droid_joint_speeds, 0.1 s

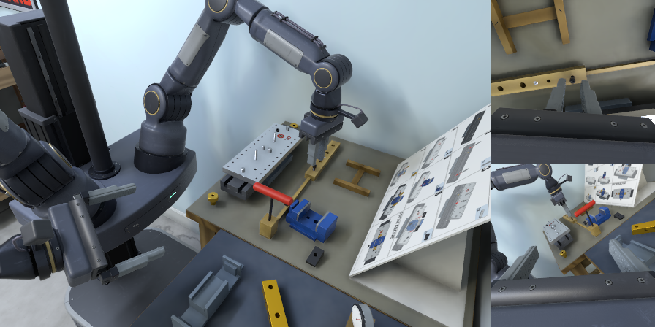R joints 15 9 -20 116 63 85 70, 395 -207 149, 34 93 -17, 83 -38 -40, 110. L joints -6 30 -5 79 -18 72 -7, 524 241 57, 0 0 -100, -26 -97 0, 23. Torso joints 405. Base. Camera 729 -433 547, -42 68 -60, 84 54 2

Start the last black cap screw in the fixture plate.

[0.00, 0.00, 0.00, 0.00, 0.00, 0.00, 0.00, 0.00, 0.01, 0.03, -0.02, 0.11, -0.04, -0.16, 0.04, 0.79, 0.000, 0.000, 0.000, 0.00]
